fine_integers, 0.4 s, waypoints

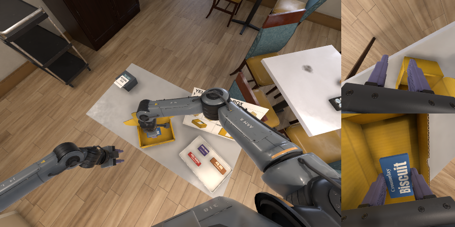R 421 16 907, -1 -1 -100, -99 13 1, 49. L 343 230 952, -3 -26 -97, 99 -13 0, 40. Base. Head -20 69. Camera 212 -20 1703, 34 -13 -93, -35 -94 0
42114,1559,90721,20641,-23547,-33,4946,34280,22968,95246,22190,19501,-2926,4035,0,0,0,-3562,12006

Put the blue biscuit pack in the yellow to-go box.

43198,3921,90121,20726,-23589,-2,4546,34282,23003,95250,22185,19496,-2936,4035,7,-4,1,-3562,11998
